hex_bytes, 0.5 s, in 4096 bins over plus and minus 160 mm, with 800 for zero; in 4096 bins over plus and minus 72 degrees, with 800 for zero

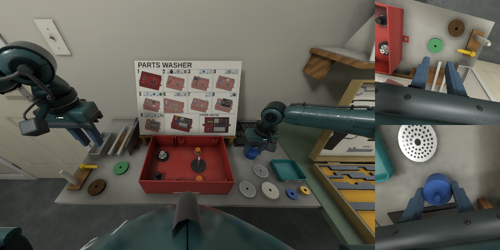R 280 453 329, 0 100 0, -100 0 -1, 47. L -273 277 237, 0 100 1, -100 0 2, 29. Base. Head 0 42. Camera 479, 0 67 74, 100 0 0

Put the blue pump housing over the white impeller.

8169A44447FD7FC773AA0800800800800800800BD9800800800800800
